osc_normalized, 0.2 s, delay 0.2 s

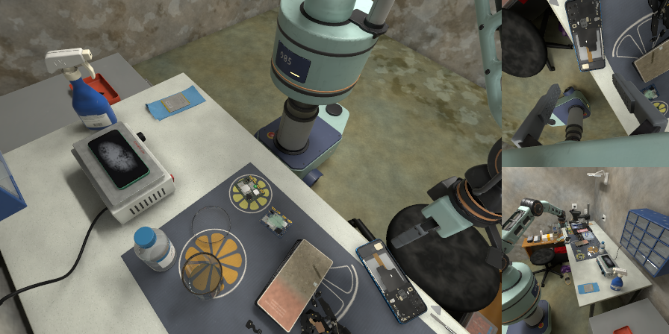R 453 571 141, 0 0 -100, 94 -33 0, 80. Camera 804 465 579, -40 -37 -84, -75 66 7

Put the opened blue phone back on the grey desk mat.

[-0.007, 0.004, 0.000, 0.000, 0.000, 0.001, -1.00]
